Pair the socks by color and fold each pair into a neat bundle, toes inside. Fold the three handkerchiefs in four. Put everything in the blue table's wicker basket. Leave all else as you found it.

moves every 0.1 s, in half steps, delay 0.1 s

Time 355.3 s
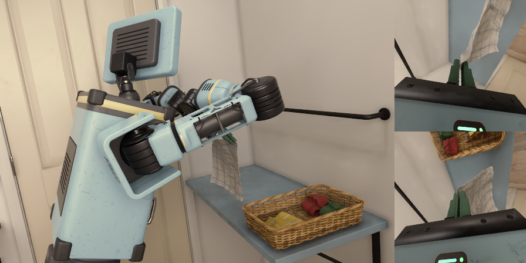C510 R521567534555580525423560476002e539523460 L502568581550578537420558483007e443527631

R450540479488500527500 L451540481490498527500
R457538481491500524500 L456540483491500524500
R468532486494500519500 L468532488492500520500
R478524491494500515500 L478526491494500515500
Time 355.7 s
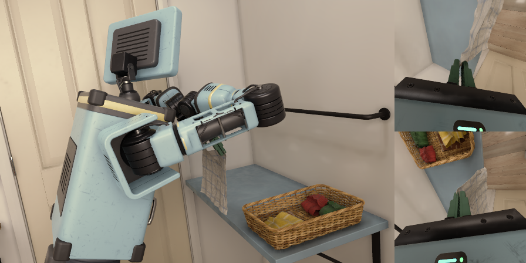C510 R511576529538591519414542472002e540529461 L492577577533589532411541480007e444528631

R488512496 L488514496
R496504499499500503500
hold
hold
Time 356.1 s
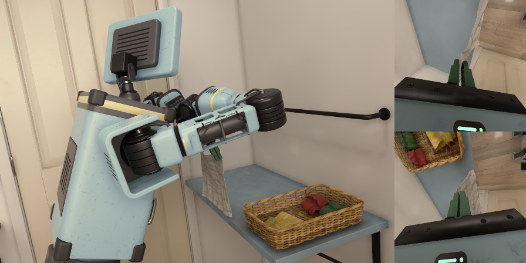C510 R508578528534593517412537471002e540530461 L490579576529591530409536479007e444529631

hold
hold
hold
hold
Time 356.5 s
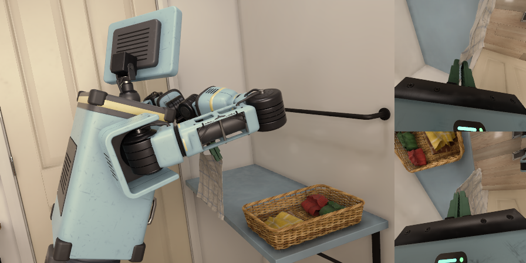C510 R508578528534593517412537471002e540530461 L490579576529591530409536479007e444529631

hold
hold
hold
hold
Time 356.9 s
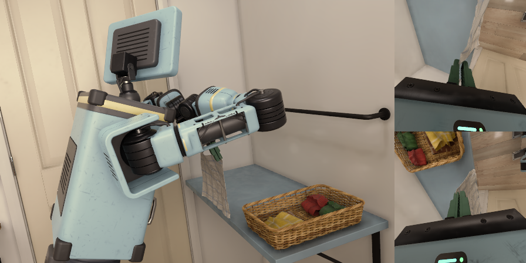C510 R508578528534593517412537471002e540530461 L490579576529591530409536479007e444529631

hold
hold
hold
hold
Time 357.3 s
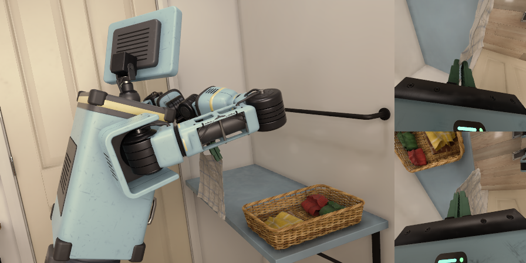C510 R508578528534593517412537471002e540530461 L490579576529591530409536479007e444529631

hold
hold
hold
hold
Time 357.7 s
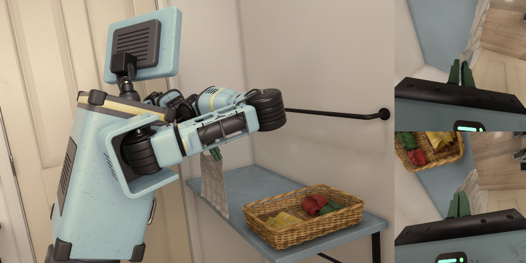C510 R508578528534593517412537471002e540530461 L490579576529591530409536479007e444529631

hold
hold
hold
hold
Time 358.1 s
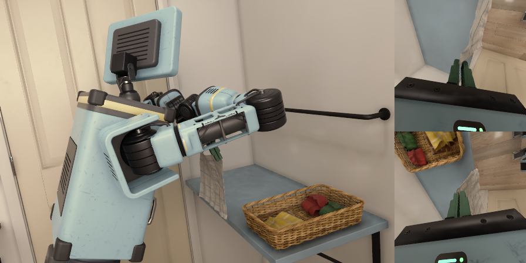C510 R508578528534593517412537471002e540530461 L490579576529591530409536479007e444529631

R499512498 L499514498498500501500
R499526496501500502500 L499532498499500503500
R498540494499500504500 L497548499499500504500
R499548496499500504500 L499556498499500503500
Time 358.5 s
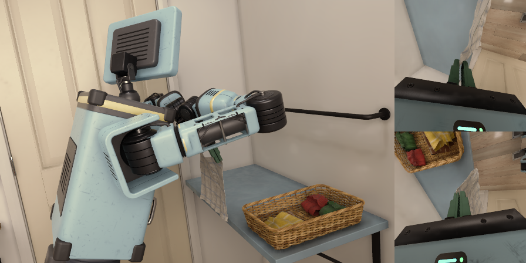C510 R508582528533593517412537471002e541534461 L490584576528591530409535479007e445533631

R501554497 L502560499498500501500
R508556497 L504562501
R515556501 L514560504e508530497
R525552506501500497500 L523554507501500497500
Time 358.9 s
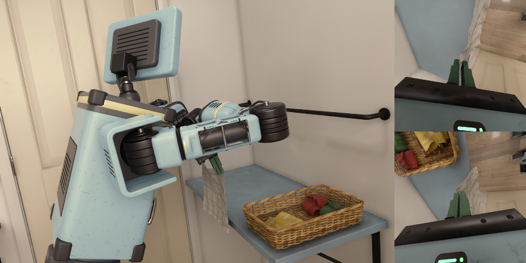C510 R509594527532593516411535471002e542542459 L490597576527592529408534478007e447540631

R537542510502500495500 L533542510502500495500
R545534514502500493500 L539532514502500493500
R551526518504500492500e499506492 L548524517503500490500
R557524523504500492500 L555520519503500490500
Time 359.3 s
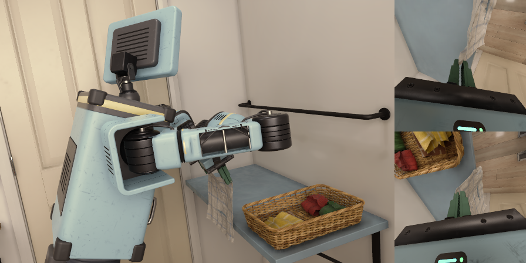C510 R518603530536592517412539472002e542545457 L498606579531590530410538478007e448545630

R558520522503500490500 L555520519503500490500
R558522520503500490500 L554520521503500490500
R556518521505500490500 L553518520505500490500
R556518521505500490500 L553518520504502488500
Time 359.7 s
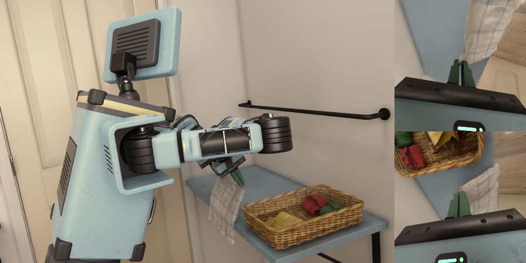C510 R531608535542589519415546473002e542548456 L510610583537587532413545479007e450548629

R558518520504500488500 L555516519504502488500
R556518521504500488500 L554516521503500490500e514506491
R556518521505500490500e501504502 L553516520503500490500e515506488
R556516521505500490500 L555514519504500488500e515510488
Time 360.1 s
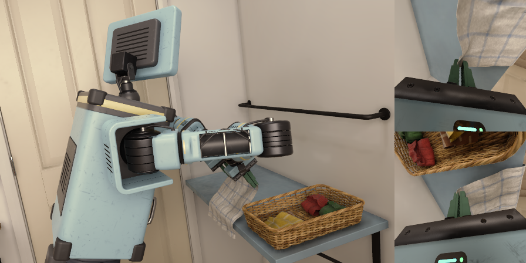C510 R543612539549584522419553474002e542550456 L522614587543583535416552481007e453550627

R556512521505498490500 L558512520504500488500
R555516519503500490500 L556516521503500490500
R553512520505500490500 L553510520503500490500
R546510518505500490500 L546508516503500490500
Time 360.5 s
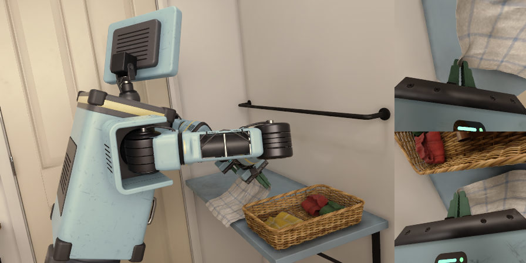C510 R556615543555580524424560476002e542552457 L535617592550578537421559482007e456553624

R536506513504500492500 L536506513504500492500
R527504510501500496500 L527504510502500493500
R515502506 L514502504
R503500501501500497500
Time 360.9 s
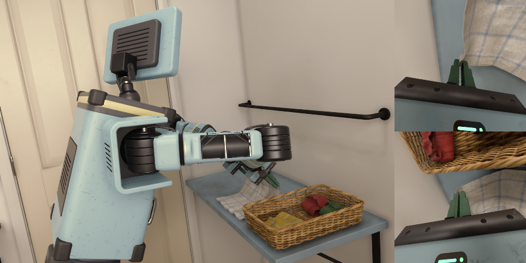C510 R563616546559577526427564477002e542554459 L542619594554575538424563483007e458555623

hold
hold
hold
hold
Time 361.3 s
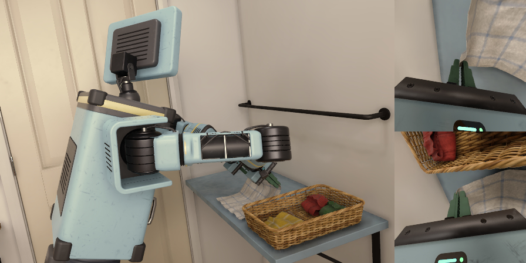C510 R563616546559576526427565477002e542554458 L542619594554575538424563483007e458555623

hold
R490500497e500492500 L490500497
R480498492 L481498494
R468498488499500503500 L471498491501500502500
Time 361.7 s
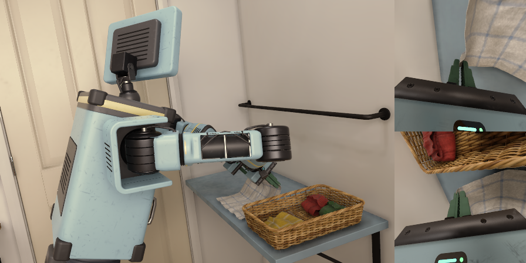C510 R562616546559576526427565477002e542553458 L541618594554575538424563483007e457555623

R461500484 L466500488
R458500483499500503500 L466500487501500502500e491494510
R458500483 L464502487499500503500e492494507
R461502484 L466502487
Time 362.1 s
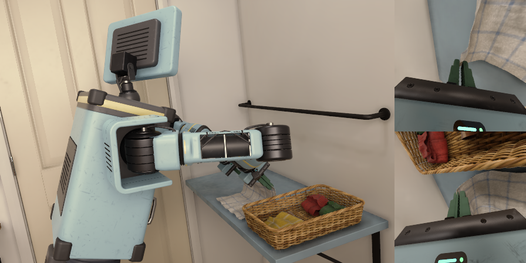C510 R553616542558577526426563477002e542553457 L534618591553576538423562484007e455554625

R461506484 L466506488500500500500
R461514484 L466514488
R463520485499500498500 L466518487
R464524487 L466522487501500497500
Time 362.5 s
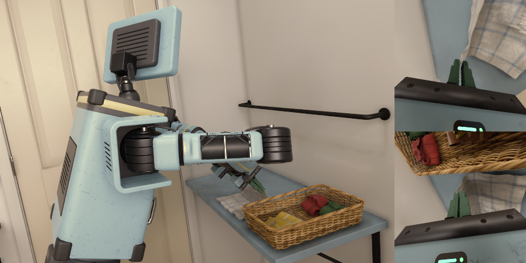C510 R544618539558577526426563477002e542556456 L526620588553576538423562484007e453556626

R464526487e497514510 L468526488
R464526487501500497500 L469526490
R466526487 L471524489
R466526487 L471522489501500497500
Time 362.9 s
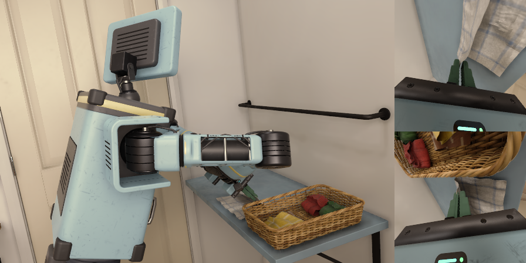C510 R536624536559576526427564477002e541560458 L519626586554575539424563484007e451560627

R468526488501500497500 L471524489
R468528488 L473524488e497514499
R468528488501500497500 L473524490501500497500e497512499
R473528490 L476524491
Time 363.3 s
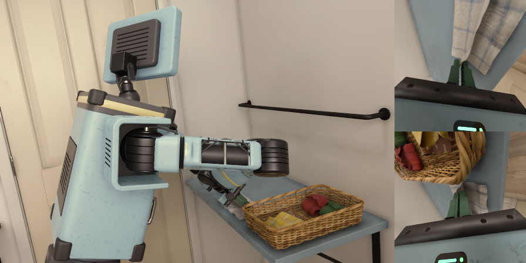C510 R529630533560575527428565477002e539565460 L513631584555574539425564484007e450564626

R476526491499500498500 L480522492499500498500
R481520494499500498500 L485518493
R488514496 L488512496501500497500
R494508496
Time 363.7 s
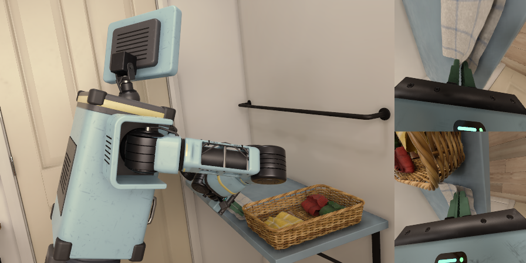C510 R524635532561575527429566477002e538570461 L509635582556573539426565484007e450567626

hold
R500500500 L500500500
hold
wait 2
R497500499 L496500499
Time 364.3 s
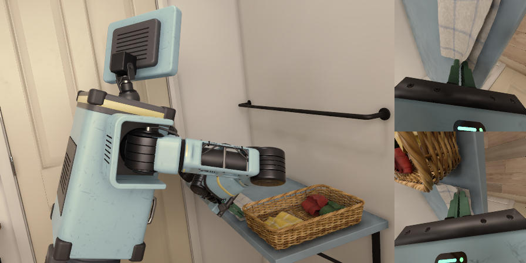C510 R524635531561575527429566477002e538570461 L508635582557572540426566485007e450567626

R493500498502500499511 L494500500500500500506
R490496497 L490496497
R490492495500500500519 L490492495500500500513
R490488495e501492508 L489490493
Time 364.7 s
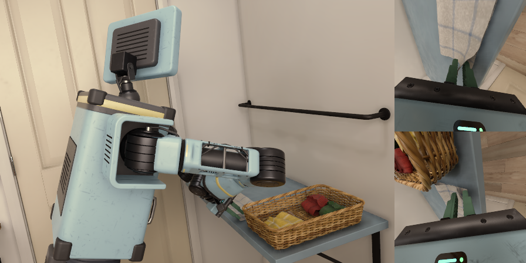C510 R522635530561574527429566477024e538570461 L506635581557572540426566485025e449567626

R488488496499500498504 L491488493500500500504
R487492494 L490490491
R485496493 L489494491
R483498493 L486498490
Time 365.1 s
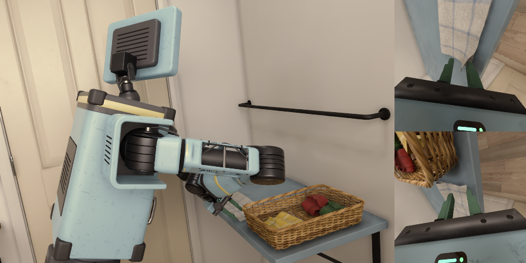C510 R519633529562574527429567477028e538570463 L504633579557572540426566485029e449567626

R483498493 L486498490
R487498494 L488498489
R490496495500500500503 L489496491
R492494496 L492494494
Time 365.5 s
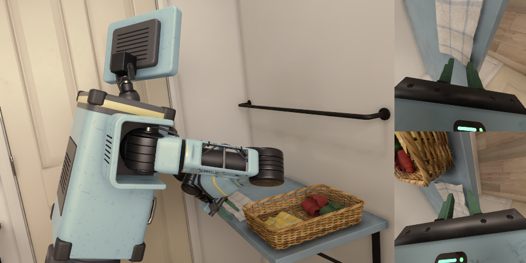C510 R516632528562574527429567477031e537571463 L501632577557572539426566485029e449568626

R493492498 L495492498
R495490498 L497490497
R495486498 L497486497500500500503e504488501
R497484497 L497484497e505486502
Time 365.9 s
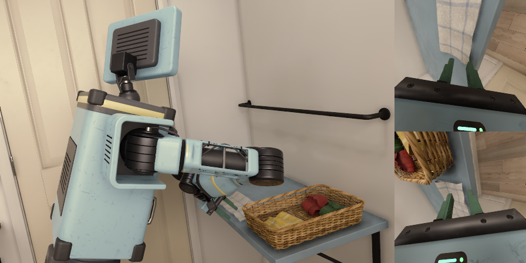C510 R515630527562574527429567477031e537570464 L500630577557572540426566485032e450567626

R497482499 L497484499
R497484499 L497484499
R498484501 L498482501
R500486500 L500486500
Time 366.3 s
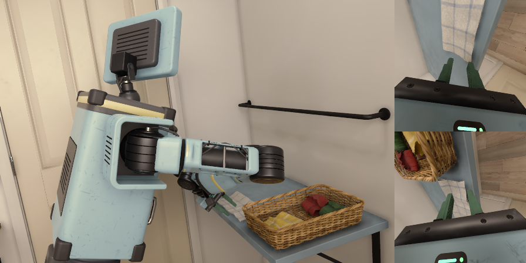C510 R514626527562574527429567477031e538569464 L499626576557572540426566485032e450565626

R500490500 L500490500
hold
R500498500 L500498500
hold
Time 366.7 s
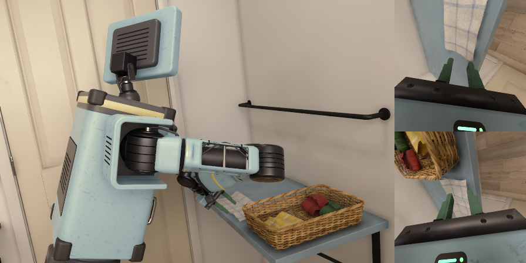C510 R514625527562574527429567477031e538568464 L499625576557572540426566485032e450564627

hold
R508496504495494504500 L500498500494494500500
R517494511489488506503e509468490 L502498499487488500503
R525490517486482507500e511456490 L504498499481482500500
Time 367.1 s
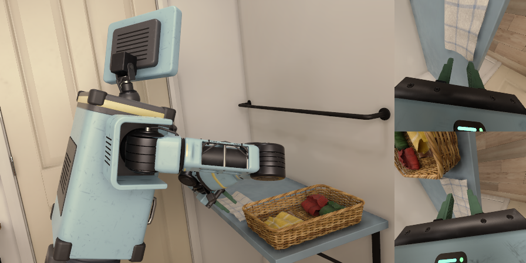C510 R516624528559576527429564472031e539565463 L500624576555574539427565479032e449565627

R528488520482476508500 L503498497477478500500
R531488521481474511500 L503498497474476498500
R529490522481476511500 L503496497474476498500
R529492522481476511500 L504498494474476498500
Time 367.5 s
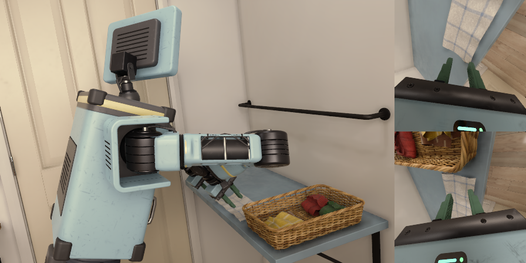C510 R522621533548584525432554450034e541556460 L500624575549581533433559455035e447567628

R527492522481474511503 L506498494474476498500
R526492521481474511500 L506500494475476500503
R524494521480474509500 L507500491475476500500
R522494522480474509500 L507500491474476498500e494506502
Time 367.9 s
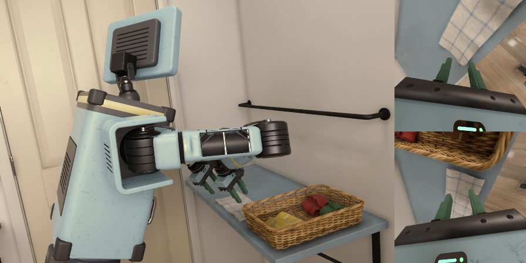C510 R528620537537591519440539430037e542550461 L502623574543586526444548433038e445569629

R520496521481476511500 L507500491474476498500e494506502
R518496521481476511500 L507500491476476498500e492508501
R516498522482474510503 L507500489477474500503
R516500522485472512500 L509500490479474501500
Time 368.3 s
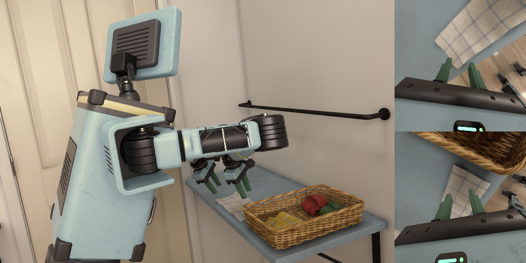C510 R532619542526596511452523415040e541546465 L503623572540590517459534415041e443571629

R514502523488470513500 L509502489482474502500
R515502524491470511500 L509502489484474503500
R513504525494470513500 L509504489488472502500
R514504527494468515500e495504521 L511504488489472504500
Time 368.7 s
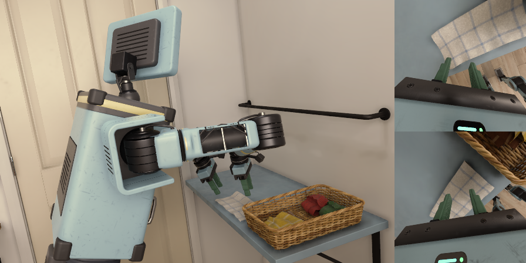C510 R535620547515599508471512405040e540547469 L505624569535593514478523405041e445574626

R514506527494468515504 L509504484489472504503
R512508528494468515500 L511504483489472504500
R510510528494468515500 L511506483489472504504
R508510529494468515500 L513506483489472504500
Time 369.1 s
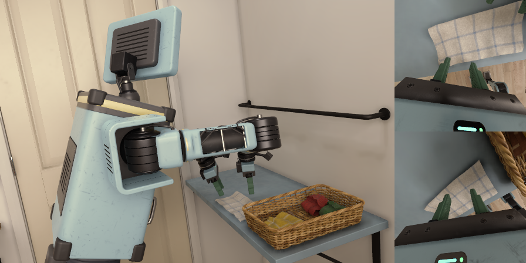C510 R538621553501600506494506400044e538550475 L508625566529595513498514401045e449577622

R506510530494468513500 L512508481489472504500e519510481
R505512528494468513500 L514508480489472504500
R503516527494468515503 L514510480489472504503
R498518524494468515500 L514512480489472504500
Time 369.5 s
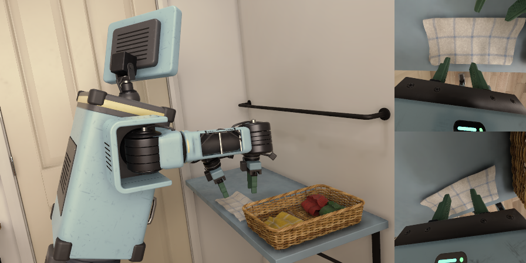C510 R539624560489599499517501402047e533555485 L511627561523597510519506402048e453580618

R495520523494470513500 L515514482489474504500
R493528522497478510500 L516524484491480503500
R491536518498486507500 L516534484494486502500
R494544513499492503500 L512540487
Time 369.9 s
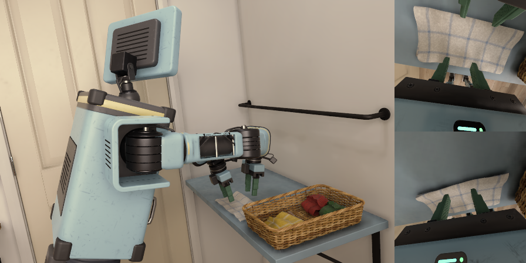C510 R538630564481598494534500406047e526561495 L514632558519598507535500406048e455585613

R494542508 L510540492
R498526505 L505526496
L502508499
hold
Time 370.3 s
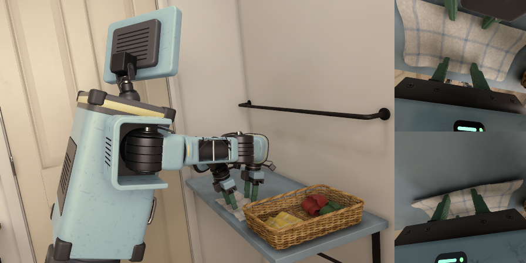C510 R537636565482598493535500406047e523564498 L516637557519598507535500406048e455587611

hold
R500502500
R499506498 L500504500
R499512498 L499510503
R499516498 L499512503
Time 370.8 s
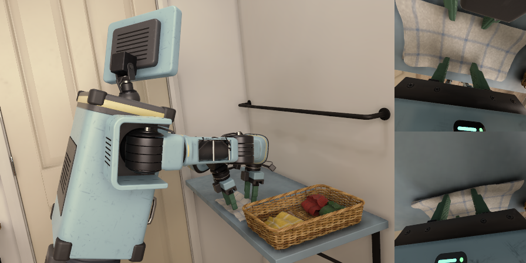C510 R537638565482598493535500406047e523565498 L515638557519598507535500406048e454588611

R497518499 L499510504
R497514499 L499510504
R497512499 L501512502
hold
